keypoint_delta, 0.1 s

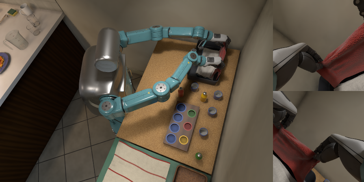R 317 1035 637, 46 89 1, 88 -45 -17, 0, tips 14 39 124, 22 51 126, 3 52 126. L 388 1052 804, 46 89 1, -88 45 17, 2, tips 11 -39 124, 20 -55 126, 3 -56 126. Base. Camera 1984, -19 88 44, 98 21 0

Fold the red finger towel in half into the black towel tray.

R498509500498500501498500501t505531485i497478489m502489494 L498509501504498499496502501t508471486i499521490m502513493 B500500500
